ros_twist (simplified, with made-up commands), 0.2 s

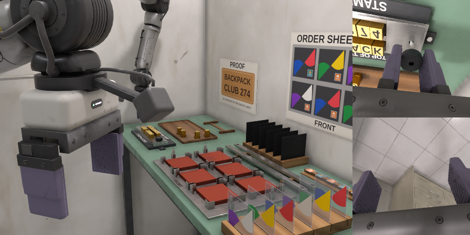R 410 -485 1170, 0 0 -100, 0 -100 0, 94. L -24 545 955, 0 0 -100, -68 73 -1, 27. Base. Camera 626 -766 1326, -34 91 -25, 94 35 -2

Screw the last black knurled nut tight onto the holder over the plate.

right_twist: {linear: {x: 0.000, y: 0.000, z: 0.000}, angular: {x: 0.00, y: 0.00, z: 0.00}}
right_gripper: {position: 0.094}
left_twist: {linear: {x: 0.001, y: 0.002, z: -0.053}, angular: {x: 0.00, y: 0.00, z: 0.00}}
left_gripper: {position: 0.000}
cmd_vel: {linear: {x: 0.000, y: 0.000}, angular: {z: 0.00}}
